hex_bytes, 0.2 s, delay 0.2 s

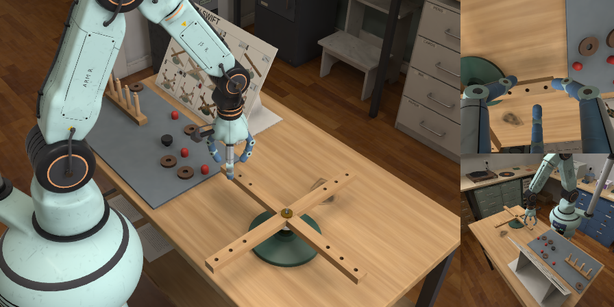R -5 916 1028, 0 100 -1, 1 1 100, 61, tips 0 -45 147, 30 18 147, -30 17 147. Base. Camera 1039, 0 65 76, 100 1 0

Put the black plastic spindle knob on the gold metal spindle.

93C9A08007FD811729B578008007F47997C17E685E7D17E6800800800
